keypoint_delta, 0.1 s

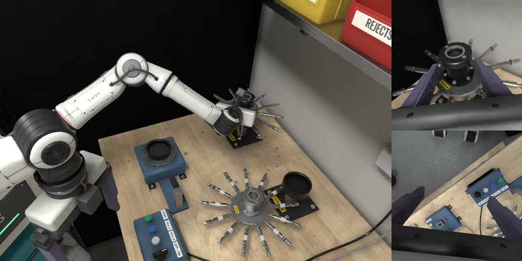R -191 537 272, 0 100 0, 38 0 92, 128. L 181 702 860, 35 42 84, 92 0 -38, 71. Camera 862, 0 70 72, 100 -1 0

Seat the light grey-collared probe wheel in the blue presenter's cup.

R500500500 L489476481506501494508501499
